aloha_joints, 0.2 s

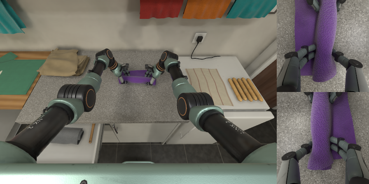R joints 48 -7 38 21 -77 2, 666 -61 171, 11 44 -89, 99 -3 11, 43, tips 0 -33 146, 12 26 147, -12 29 147. L joints 53 -5 28 24 -75 -5, 674 77 172, 9 -45 -89, -99 3 -12, 40, tips 0 30 146, 12 -26 147, -12 -28 147. Torso joints 840. Base. Head 0 56. Camera 126 0 829, 55 0 -83, 0 -100 0
[0.927, -0.092, 0.485, 0.415, -1.301, -0.083, 0.32, 0.000, 0.030, 0.146, 0.012, -0.026, 0.147, -0.012, -0.028, 0.147, 0.831, -0.126, 0.656, 0.367, -1.339, 0.033, 0.34, 0.000, -0.033, 0.146, 0.012, 0.026, 0.147, -0.012, 0.029, 0.147, 0.840, 0.000, 0.000, 0.000, 0.000, 0.980]

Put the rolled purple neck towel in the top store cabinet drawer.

[0.947, -0.091, 0.449, 0.419, -1.287, -0.090, 0.23, 0.000, 0.024, 0.146, 0.012, -0.020, 0.147, -0.012, -0.022, 0.147, 0.837, -0.124, 0.647, 0.369, -1.336, 0.030, 0.26, 0.000, -0.027, 0.146, 0.012, 0.020, 0.147, -0.012, 0.024, 0.147, 0.840, 0.000, 0.000, 0.000, 0.000, 0.979]
